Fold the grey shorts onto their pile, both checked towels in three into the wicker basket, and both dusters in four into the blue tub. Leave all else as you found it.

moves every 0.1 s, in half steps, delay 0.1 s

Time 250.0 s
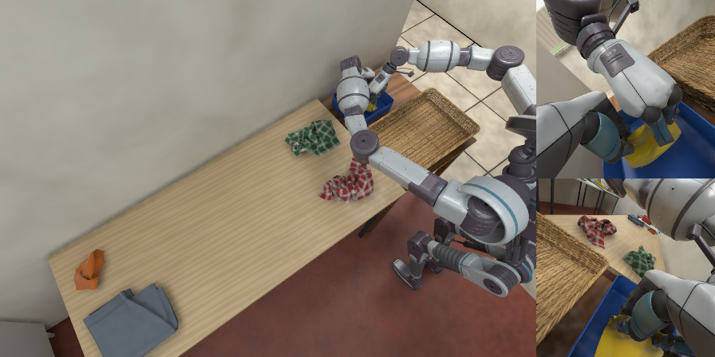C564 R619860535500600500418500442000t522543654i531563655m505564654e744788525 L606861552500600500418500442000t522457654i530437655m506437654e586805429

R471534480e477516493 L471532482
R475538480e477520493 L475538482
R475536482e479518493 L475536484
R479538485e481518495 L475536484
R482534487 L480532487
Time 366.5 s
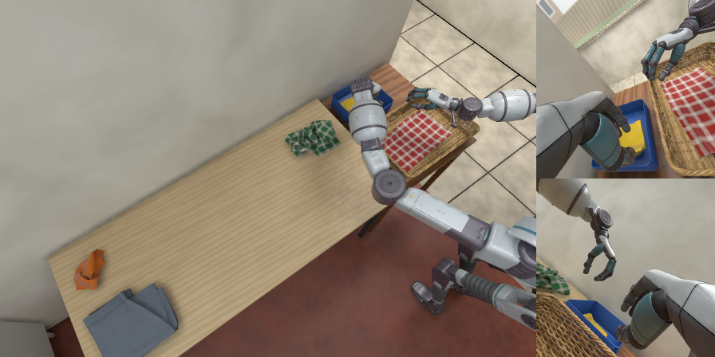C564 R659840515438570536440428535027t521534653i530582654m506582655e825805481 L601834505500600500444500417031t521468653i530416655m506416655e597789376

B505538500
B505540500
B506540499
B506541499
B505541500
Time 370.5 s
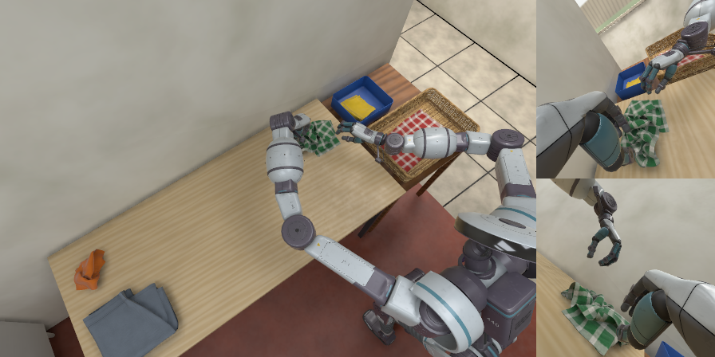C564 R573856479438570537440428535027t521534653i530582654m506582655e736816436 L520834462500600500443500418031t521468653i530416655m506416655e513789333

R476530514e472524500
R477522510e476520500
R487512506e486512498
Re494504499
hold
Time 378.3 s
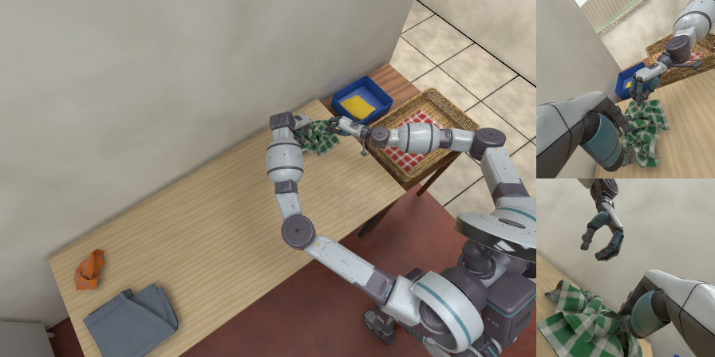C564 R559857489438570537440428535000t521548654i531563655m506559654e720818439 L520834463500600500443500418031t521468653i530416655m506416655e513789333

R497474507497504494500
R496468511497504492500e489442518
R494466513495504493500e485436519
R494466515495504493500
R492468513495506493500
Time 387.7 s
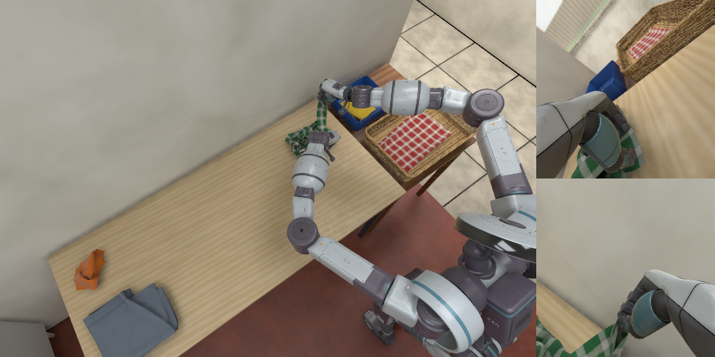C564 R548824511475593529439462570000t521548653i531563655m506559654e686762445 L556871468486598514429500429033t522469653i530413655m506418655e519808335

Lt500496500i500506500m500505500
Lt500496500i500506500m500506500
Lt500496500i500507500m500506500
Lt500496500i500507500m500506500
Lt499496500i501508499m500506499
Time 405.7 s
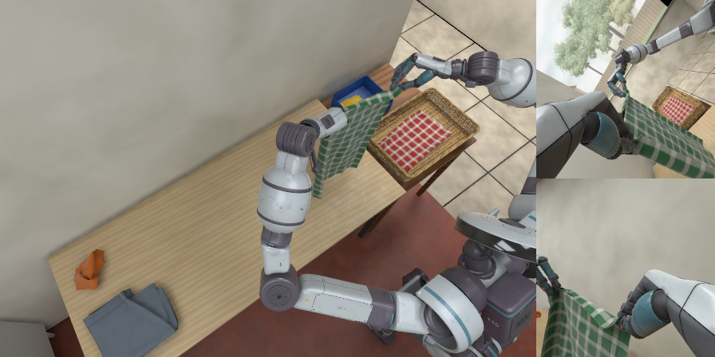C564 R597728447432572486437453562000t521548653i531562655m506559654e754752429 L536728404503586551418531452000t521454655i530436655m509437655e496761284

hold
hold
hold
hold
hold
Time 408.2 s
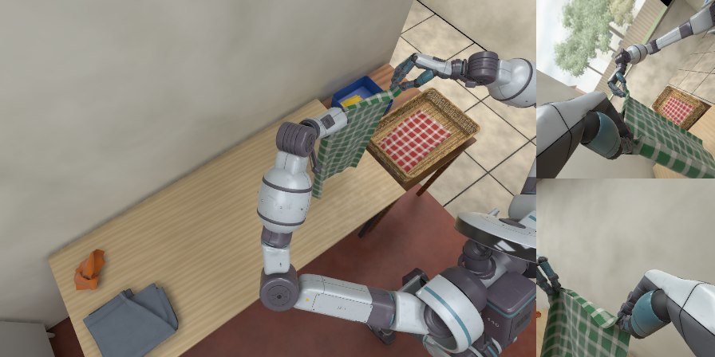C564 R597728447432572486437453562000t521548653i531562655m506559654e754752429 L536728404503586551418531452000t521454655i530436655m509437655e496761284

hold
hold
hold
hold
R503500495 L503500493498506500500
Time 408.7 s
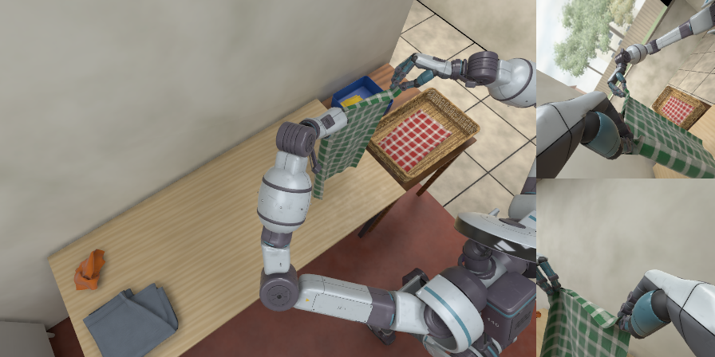C564 R597728447432572486437453562000t521548653i531562655m506559654e754752429 L536728404503586551418531452000t521454655i530436655m509437655e496761284

R508498487498500498500 L508498487494512503500
R513496478495500497500 L513498480490516503500
R518496471495500497500 L516498473488520504500
R519498467497500494500 L518500471488524502500
R519498465497500494500e504508499 L520498471486526502500e505488521
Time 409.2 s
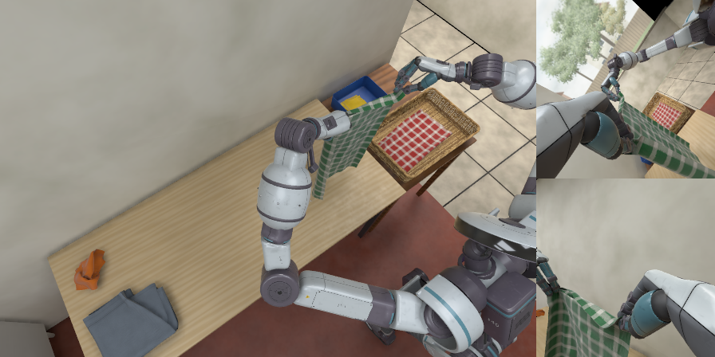C564 R600728442434573485436456564000t521548653i531562655m506559654e756752428 L539728398508589544411526462000t521454655i530436655m509437655e496760287

R517498467495500495500 L520498469484528504500e508484525
R517500467495500495500 L520498469484528504500e508486527
R519498465495500495500 L522500470486526504500e508490527
R521500464495500495500 L522502470486526504500e508490525
R519498465495500495500 L520498471484528504500e510488529
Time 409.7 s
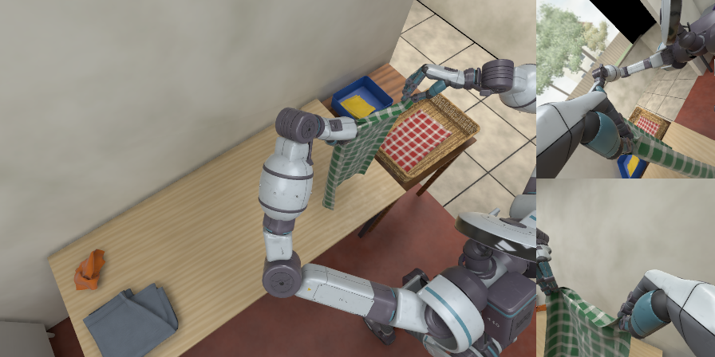C564 R605728432437576482435462566000t521548653i531562655m506559654e758752427 L544728389514594531404520482000t521454655i530436655m509437655e498757293

R519496467495500495500e502506500 L520496471484528504500e510486527
R519504467493500493500e497514505 L522502470487526506500
R519500467493500493500e502508502 L522500470489526510500
R519500467493500493500 L521502468490526512500
R519500465495500493500 L523502468490528512500
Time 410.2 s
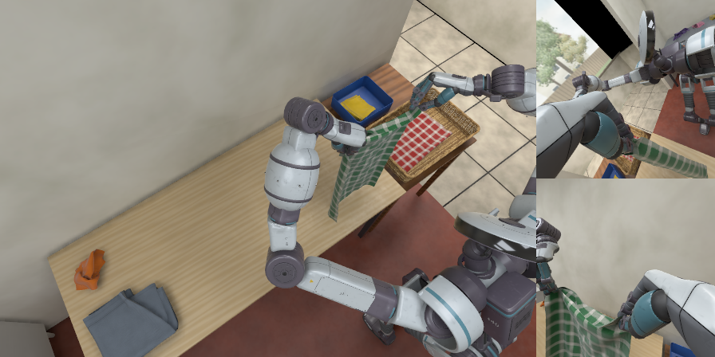C564 R610728423441578478433469568000t521548653i531562655m506559654e759753427 L549728381514598517401513505000t521454654i530437655m509437655e501754300

R519502465493502493500 L523504468490528512500
R519502467493502493500 L521506468490526512500e509488517
R519504467493502493500 L522506470489526510500e509474503
R519504467495502493500e498506502 L522506470489526510500e507450479
R520504469495502493500 L521506468492526511500e510428458
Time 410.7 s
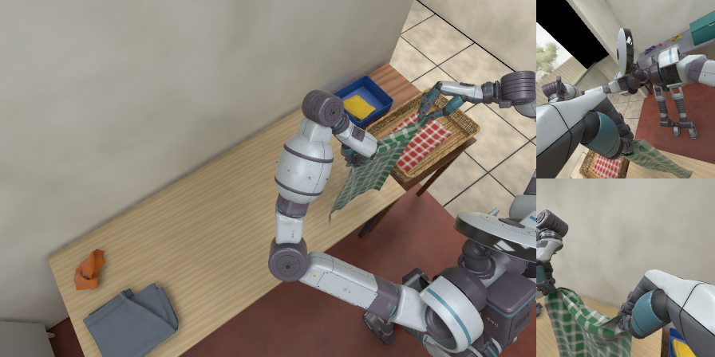C564 R615729414445579474433477571000t521548653i531562655m506559654e761752425 L555730372507600506404505529000t521454654i530437655m509437655e503750304

R518502469493500493500 L520504469491524509500e515416449
R514504474495500495500 L514506476493518507500e516428457
R509502482497500496500 L510504484495512505500e513448468
R505502493 L505504493498508502500e509468482
hold
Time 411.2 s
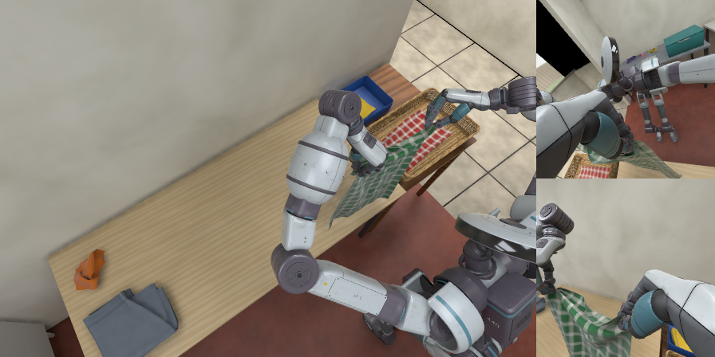C564 R619729407448581472433482572000t521549653i531563655m506559654e761752425 L559731365500600500411500545000t521454654i530437655m509437655e506733293

L498500500500500500500
hold
hold
hold
hold
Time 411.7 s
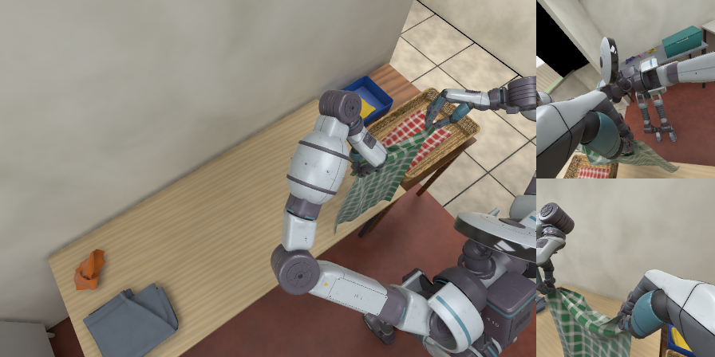C564 R619729407448581471433482572000t521549653i531563655m506559654e762753425 L559731365500600500411500545000t521454654i530437655m509437655e507731292

L500500502
hold
hold
hold
hold
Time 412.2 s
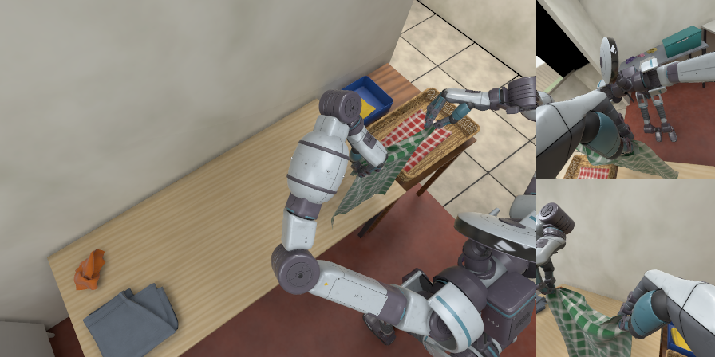C564 R619729407448581471433482572000t521549653i531563655m506559654e762752425 L559731365500600500411500545000t521454654i530437655m509437655e507731292

hold
hold
hold
hold
hold
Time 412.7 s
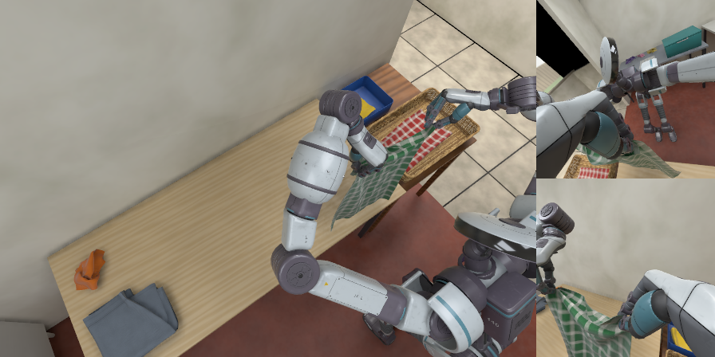C564 R619729407448581471433482572000t521549653i531563655m506559654e762752425 L559731365500600500411500545000t521454654i530437655m509437655e507731292

hold
hold
hold
hold
hold
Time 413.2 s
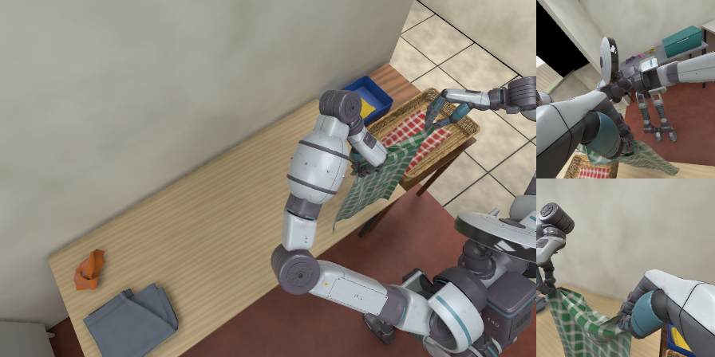C564 R619729407448581471433482572000t521549653i531563655m506559654e762752425 L559731365500600500411500545000t521454654i530437655m509437655e507731292

hold
hold
hold
hold
hold
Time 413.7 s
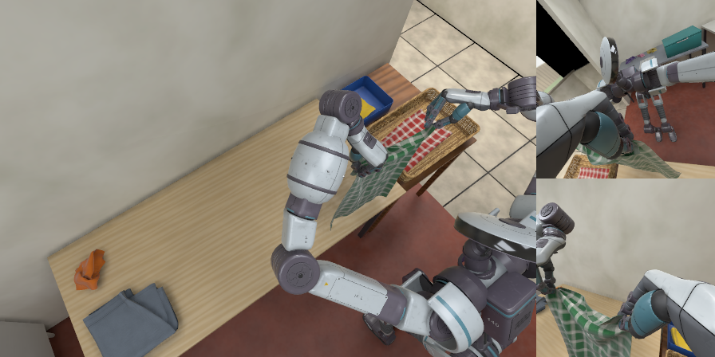C564 R619729407448581471433482572000t521549653i531563655m506559654e762752425 L559731365500600500411500545000t521454654i530437655m509437655e507731292

hold
hold
hold
hold
hold
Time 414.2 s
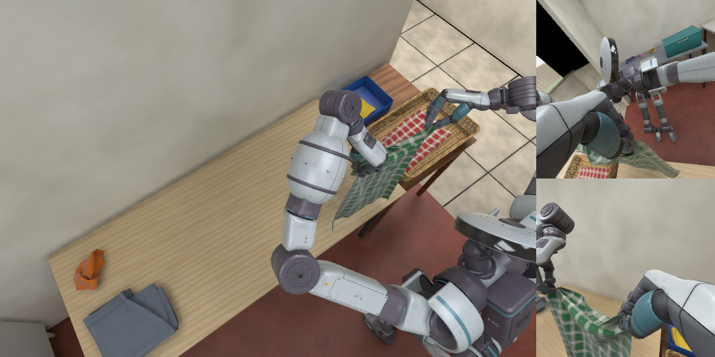C564 R619729407448581471433482572000t521549653i531563655m506559654e762753425 L559731365500600500411500545000t521454654i530437655m509437655e507731292

hold
hold
hold
R503512495 L503510493504498499500
R505524491 L506520489506496497500
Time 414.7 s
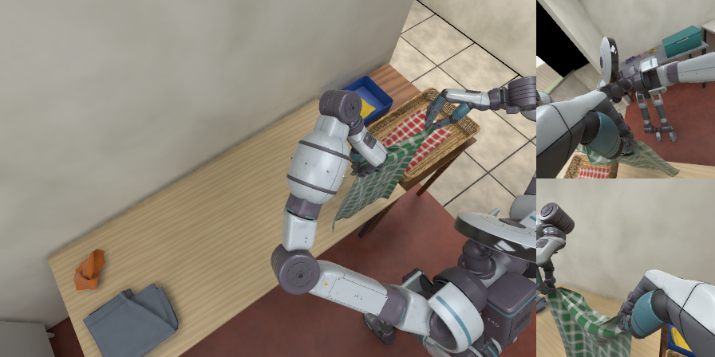C564 R619730407448581471433482572000t521549653i531563655m506559654e762753425 L559731365500600500411500545000t521454654i530437655m509437655e507731292

R505534491 L506530487510494497500
R503540495 L502534490511492494500
R497546505 L498540498513492494500
R487546518500500502500 L489544510515492492500e482532464
R473546538503500504500 L474548530517492491500e484534474
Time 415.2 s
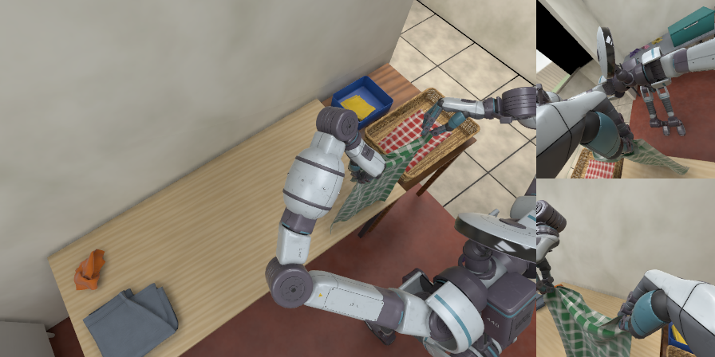C564 R619740406448581472433482572000t521549653i531563655m506559654e765757424 L560740364503599510408499539000t521454654i530437655m509437655e502738285

R464546554505500503500 L463550546517494493500e486534490
R458550557507500503500 L457552553515494494500e488536498
R460552555507502503500 L459552553513494494500e490532502
R463550550507502503500 L461550550512496496500e492528501
R463548550509502503500 L463548548512496498500
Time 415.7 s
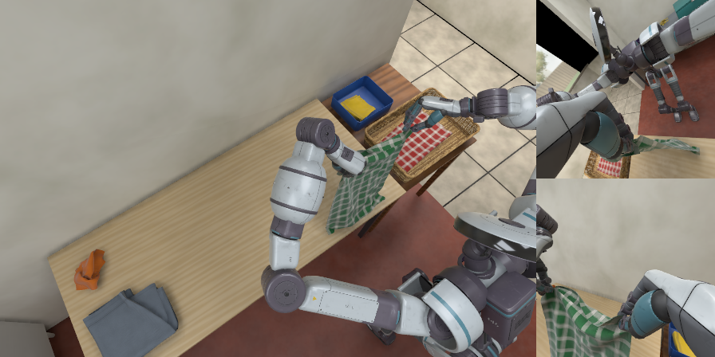C564 R610753420446581476433477571000t521549653i531563655m506559654e763762426 L550754377509597523406501534000t521454654i530437655m509437655e499747282

R463548552509502503500 L463548548512494498500
R463550550509502505500 L461550550512494496500
R463552550507502503500e485512510 L461550550512496496500e494528503
R463552550507502503500 L463552548512496498500
R465550550506502501500 L465550548512494498500
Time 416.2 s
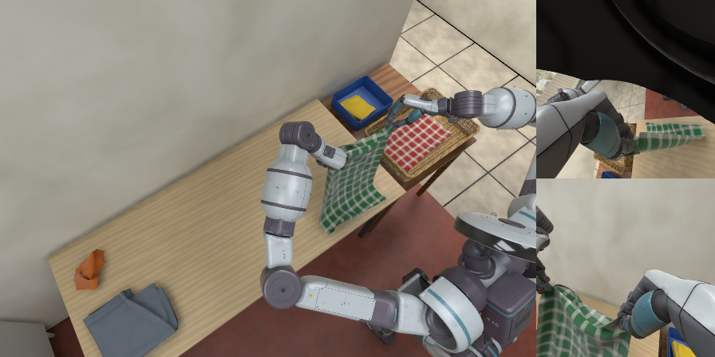C564 R600766434444581481435471570000t521548653i531562655m506559654e759766430 L540767390511594533405500530000t521454654i530437655m509437655e497755284

R465552548 L465552548510494498500
R465554548504502499500 L463554548508494499500e498524510
R465556550504502499500 L465556548508494499500e498524512
R465554548504502499500 L464554546508494499500e498524516
R465554548504502499500 L466554546508494499500e498526516
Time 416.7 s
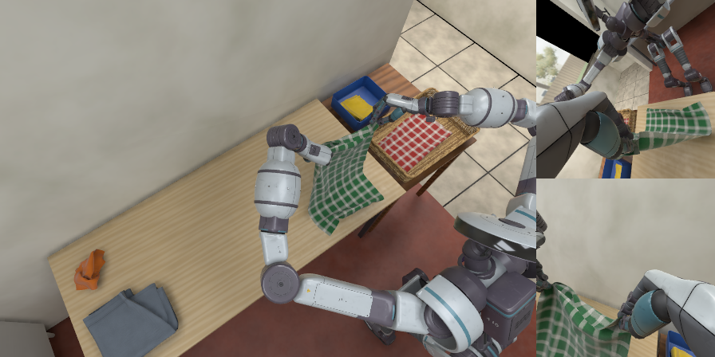C564 R591781448445582485435469569000t521548653i531562655m506559654e752771434 L531781403511591540403500525000t521454654i530437655m509437655e496762288

R465554548504502499500 L466554546508492499500e499524518
R465556548504502501500 L467556548508492501500
R467558548504502499500 L464558546508494501500
R467554548506502499500e468514513 L464554546508494499500
R466556546e468516513 L466556546508492499500
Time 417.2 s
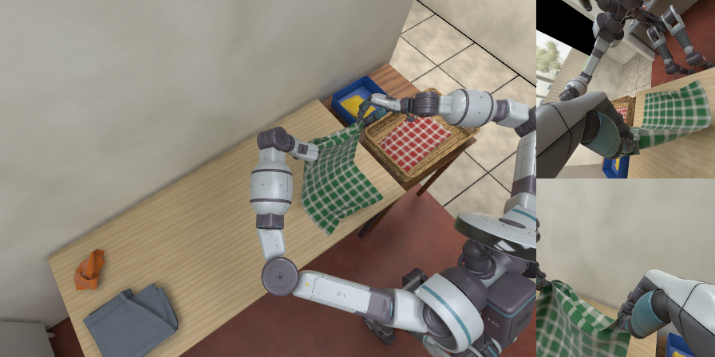C564 R582796460445583488435467569000t521548653i531562655m506559654e744776438 L522796416509588546402500520000t521454654i530437655m509437655e496769293

R464556546504502499500e464518514 L466554546508490501500e503522520
R465556548504502497500e462520514 L466556546506490501500e505520519
R465552548506502497500e459516512 L467552548506488501500e505518519
R466560546505504495500e459520512 L468562545506488499500e505528519
R464556546e457522511 L466556546508488501500
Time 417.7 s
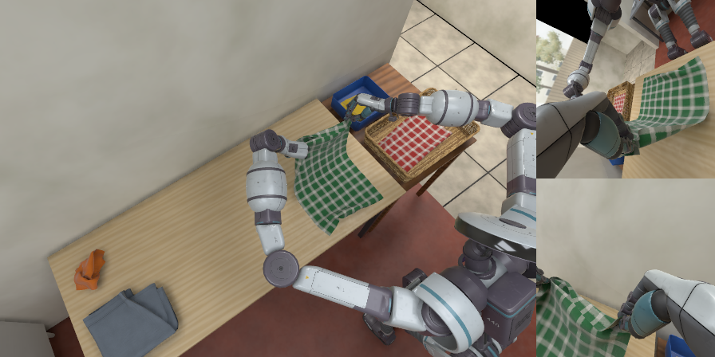C564 R573811473447585492435466568000t521548653i531562655m506559654e734780442 L513811429505585552401500511000t521454654i530437655m509437655e497776299

R464556546504502497500e457520511 L466558546506486501500
R467558548506502497500e455518511 L468556545506486501500
R466560546505504495500 L468562543506488499500
R466554546 L466554546508488501500
R466558544504502497500 L468558545506486501500e512524525
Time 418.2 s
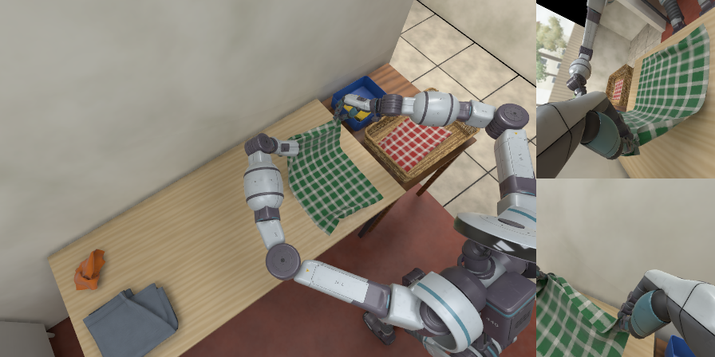C564 R563826486450587496436466569000t521548653i531562655m506559654e722785445 L504826441500583556400500500000t521454654i530437655m509437655e500784306

R468562543506502497500 L470560543506484501500e512524523
R468558545505504495500 L472558543506482501500e511528521
R470562543503504495500 L470562543507480503500e511532517
R468562543504502497500 L472562543509478503500e509532517
R468564543506502497500 L472562543508478501500e511532517
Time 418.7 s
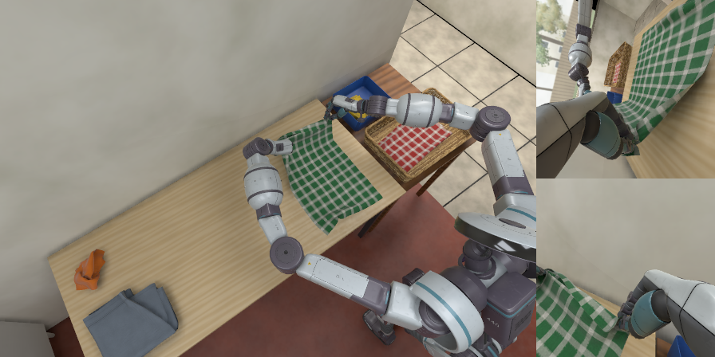C564 R555842497453588499435466569000t521549653i531563655m506559654e709790446 L496842453490580560401500485000t521454654i530437655m509437655e503792313

R470562541505504495500 L472562541506478501500
R472560539505504495500 L472562541507478503500
R473554538506504497500 L473554536507478503500
R477552534506502497500 L479550534507480503500
R480544529504502497500e457514494 L480542527505480503500
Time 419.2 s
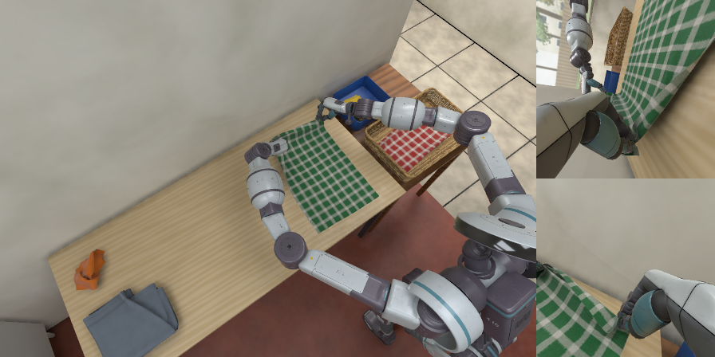C564 R548858508456590504436466569000t521549653i531563655m506559654e694797446 L489858464478576561406500466000t521454654i530437655m509437655e507800319

R484538525504502497500e465510493 L485536522504482501500
R489530518504502497500e473510494 L487526518504486501500
R492524513504502497500 L490524514502490502500
R498512510502502498500 L493512507
R501504506
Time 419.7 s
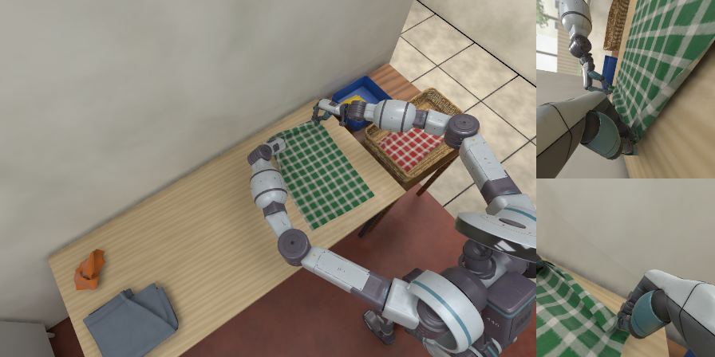C564 R544867513458591506436466568000t521549653i531563655m506559654e685800444 L485866469470575559411500455000t521454654i530438655m509437656e510805323

hold
L500498498500498500500
R502498500
hold
hold
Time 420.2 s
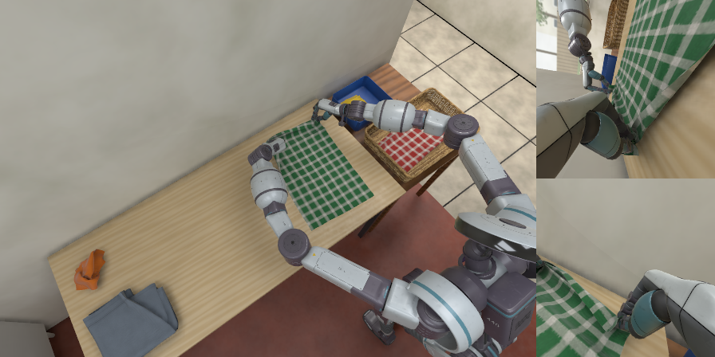C564 R544867513458591506436466569000t521549653i531563655m506559654e684801444 L485867469469575559411499455000t521454654i530438655m509437656e511805324

hold
hold
R502498502t505535484i497475488m501490494 L495498497t505460482i498524488m498514492
R501498504t503519492i498492496m500503498 L491498497t503474489i499512494m498505495
R501498504t501489499i499517501m499520501 L489498496t502500497i500488501m499488498
R503498506t500470500i499532500m498534502 L489500496t501517499i500478500m501475501
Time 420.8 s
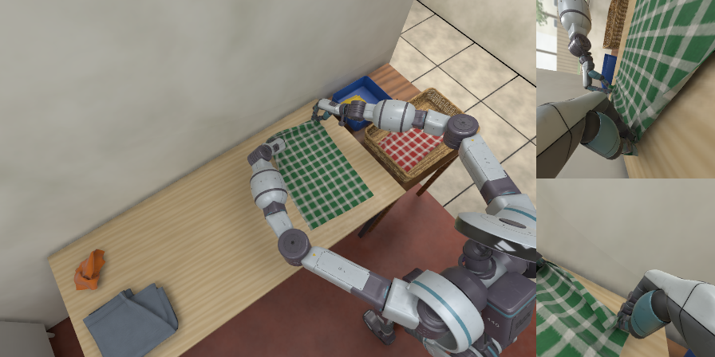C564 R544867514458591506436466569000t521549653i531563655m507561654e684801444 L485867469469574559411499455000t520453654i530437655m505436655e511805324

R503496506t501465501i500530499m499528500 L491500493t501521500i499479500m500480499
R499494504t500478500i500521498m500517499 L493500497i499484499m500488500
R499496504t500493500i500508499m500508499 L491500497t500506500i500494499
R499498504i500502500 L491500497i500498500
L491500495
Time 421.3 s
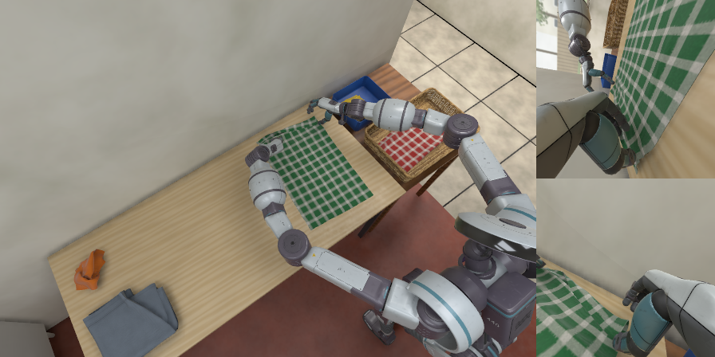C564 R544866515458591506436466569059t521518653i530598654m506596654e683800444 L482867468469574559411500454039t521472653i530413654m506413654e511806323

R498498502 L493500497i500501500e498494498
R500498502 Li500501500
hold
L500500500
hold
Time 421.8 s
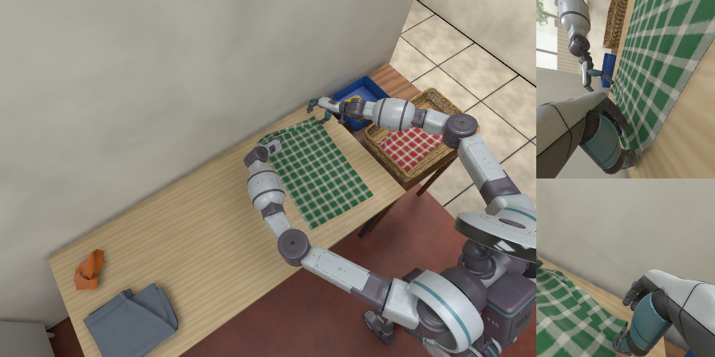C564 R544866516459591506436466569060t521518653i530598654m506598654e683800444 L481867467469574559411500454038t521471653i530413654m506413654e510805323

hold
hold
R498492502500502498500 L482494487498498498500t500504500i500495500m500496500
R497482505499502494500 L468488477495494497500t500507500i500492500m500492500
R497468505498504490500 L470478478493488495500t500510500i500490500m500490500
R496462503498504486500 L488472486489482492500
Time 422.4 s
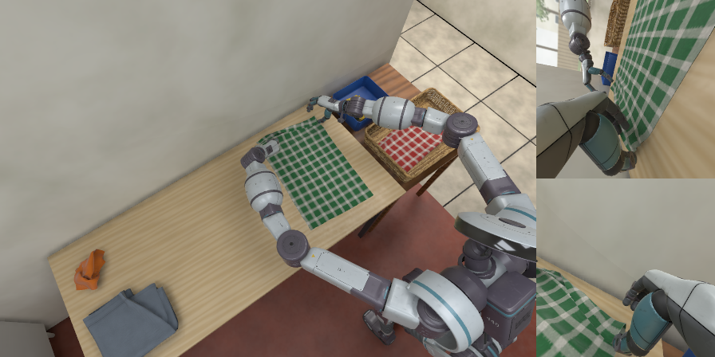C564 R543863516461592506436468570060t521518653i530598654m506598654e682798444 L476865464469576557412500452049t521476653i530407655m506407654e509804322

R502458498496504486500e488458502 L500460488486476488500e484448488
R507458491496504486500e496456503 L510452486484472486500
R513456482496506486500e505458505 L518448483484470486500
R518458471496506486500e513460506 L519448479484470486500
R523464464494504487500 L518456475484470486500
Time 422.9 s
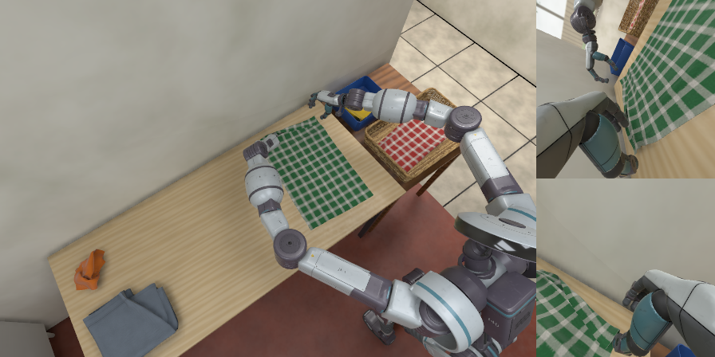C564 R546853514473596504436478574060t521518653i530598654m506598654e681788445 L478854460466586538427501432060t521482653i530402655m506402654e505791318

R525464464494504487500 L521460477485468484500
R523468464494502487500 L523466476487468484500
R521472464494502489500 L525466476490468485500
R521472464494502489500 L528466473492468485500
R523472462494502489500e514466500 L532468473491466483500e494442477
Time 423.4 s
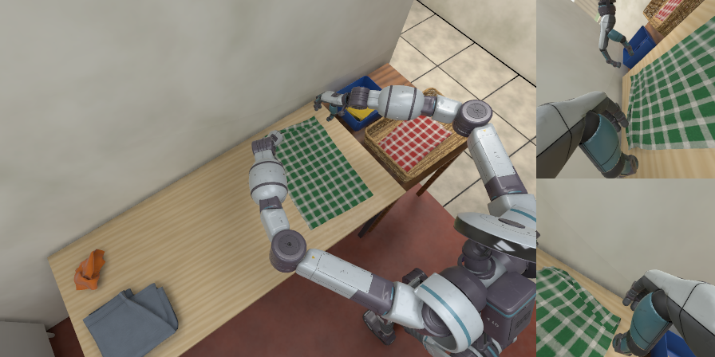C564 R552844504483598500437489577060t521518653i530598654m506598654e686780446 L484845452470594518449500414060t521482653i530402655m506402654e503776313

R520470460494502489500 L534470473491466483500e497440482
R522472460494502489500 L537472474492468485500
R524478460494502489500 L538476472492468485500
R520476460495500491500 L539474474492468485500
R520480459495500491500e510472498 L538480472492468485500
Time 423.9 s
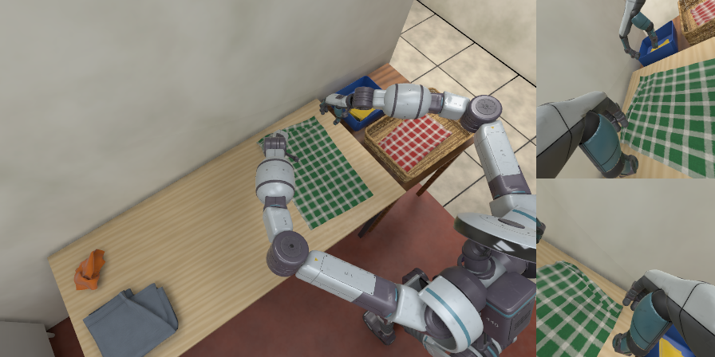C564 R558837493492600496438498578060t521518653i530598654m506598654e691773446 L494837445480598503477498403060t521482653i530402655m506402654e502761308

R522484458494502489500 L538484472492466485500
R522488458496502488500 L537488474492466485500
R522496456496500488500 L537494476492466485500
R520494457497500490500 L535494478494466487500e510462497
R522494456495500491500 L535494476495466491500
